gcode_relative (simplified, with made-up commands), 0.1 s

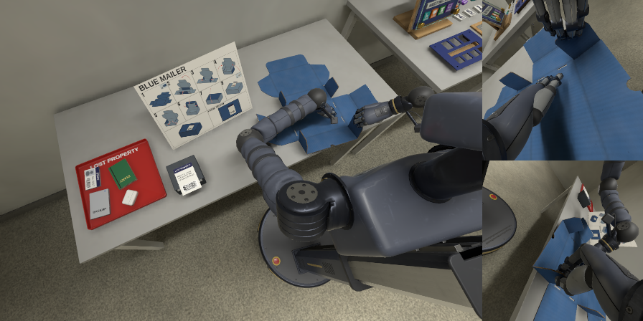R 380 -236 77, 31 1 -95, -5 100 0, 0, tips 16 36 124, 21 49 125, 4 50 124, -13 49 122, -28 49 109. L 469 -101 6, -4 15 -99, -30 94 16, 30, tips 56 -104 74, 27 -143 97, 4 -154 101, -17 -145 98, -40 -123 85. Base. Camera 21 371 880, 37 -9 -92, -25 -97 -1

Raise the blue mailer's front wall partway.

T1 G91 G1 X5.6 Y0.3 Z2.3 A-0.4 B4.5 C0.0 S0.0
T2 G91 G1 X0.0 Y0.0 Z0.0 A0.0 B0.0 C0.0 S15.0
T2 M100 (middle) -0.1 1.2 0.5
